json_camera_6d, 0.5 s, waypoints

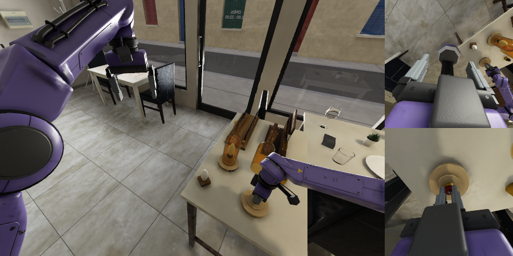R 267 289 594, 0 78 62, 65 -47 59, 16. L -174 -105 454, 0 78 62, 99 -10 12, 94. Base. Camera 656, 0 -78 -62
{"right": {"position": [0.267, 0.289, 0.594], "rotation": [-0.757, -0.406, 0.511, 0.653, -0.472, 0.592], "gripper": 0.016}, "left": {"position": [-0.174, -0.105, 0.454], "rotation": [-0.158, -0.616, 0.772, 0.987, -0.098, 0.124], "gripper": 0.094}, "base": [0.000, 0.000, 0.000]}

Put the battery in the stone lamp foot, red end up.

{"right": {"position": [0.272, 0.269, 0.579], "rotation": [-0.878, -0.298, 0.376, 0.479, -0.547, 0.687], "gripper": 0.086}, "left": {"position": [-0.174, -0.105, 0.454], "rotation": [-0.159, -0.616, 0.771, 0.987, -0.099, 0.124], "gripper": 0.094}, "base": [0.000, 0.000, 0.001]}
